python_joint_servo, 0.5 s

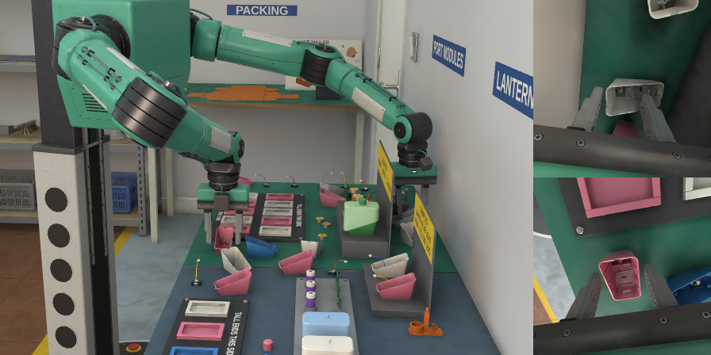R joints 79 45 -117 130 -120 70 -12, 362 -173 828, 0 1 -100, 97 25 0, 53. L joints 79 15 -101 56 86 -71 -32, 744 122 839, 4 2 -100, -96 -27 -5, 47. Torso joints 680. Base. Camera 890 -1567 1382, -28 92 -27, 96 30 1
right.servo_j([1.372, 0.780, -2.037, 2.275, -2.097, 1.219, -0.204])
right.gripper.move(0.053)
left.servo_j([1.381, 0.270, -1.769, 0.975, 1.508, -1.240, -0.560])
left.gripper.move(0.047)
torso.move(0.680)
base.move(0.000, 0.000, 0.000)

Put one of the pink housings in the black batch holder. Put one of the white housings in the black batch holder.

right.servo_j([1.372, 0.780, -2.037, 2.275, -2.096, 1.219, -0.204])
right.gripper.move(0.040)
left.servo_j([1.379, 0.274, -1.765, 0.979, 1.509, -1.236, -0.560])
left.gripper.move(0.012)
